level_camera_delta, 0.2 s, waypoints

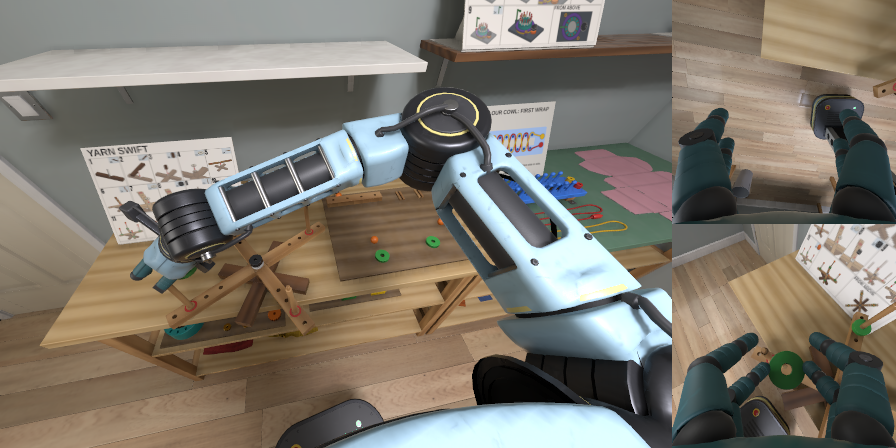R -305 357 240, -63 73 26, 38 0 93, 52, tips 19 -34 131, 19 34 131, -19 29 132, -19 -24 130. L -610 309 105, 0 100 0, 94 0 33, 112, tips 19 66 131, 19 -66 131, -19 -66 131, -19 66 131. Base. Head -19 46. Camera 591, 0 73 69, 100 0 0

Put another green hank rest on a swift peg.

R491500495500500500499t500500500i500500500m500493499r500508498 L500500500500500500500 B500500500 E500500
